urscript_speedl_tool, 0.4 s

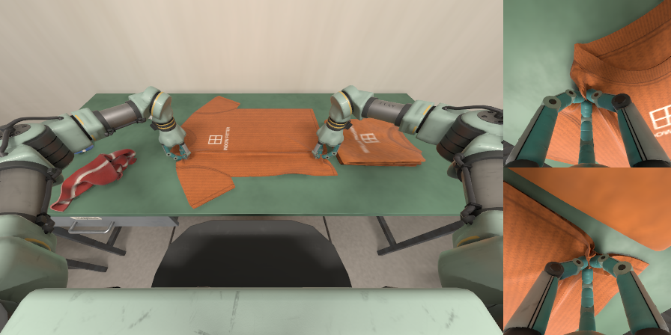R 285 517 467, 0 100 1, 1 1 -100, 3, tips 0 -6 146, 8 7 146, -10 7 143. L -288 518 464, 0 100 0, 0 0 100, 3, tips 0 6 145, 4 -10 145, -10 -7 141. Base. Head 0 52. Camera 1333, 0 79 61, 100 0 0

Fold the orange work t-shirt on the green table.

speedl(in_tool([-0.008, -0.001, 0.003, 0.00, 0.00, 0.00]), a=5) # right
rq_move(190) # right
set_thumb([0.000, 0.000, 0.000]) # right
set_index([0.000, 0.000, 0.000]) # right
set_middle([0.000, 0.000, 0.000]) # right
speedl(in_tool([-0.006, -0.001, 0.001, 0.00, 0.00, 0.00]), a=5) # left
rq_move(197) # left
set_thumb([0.000, 0.000, 0.000]) # left
set_index([0.000, 0.000, 0.000]) # left
set_middle([0.000, 0.000, 0.000]) # left
set_base([0.000, 0.000, 0.000])
set_head([0.00, 0.00])
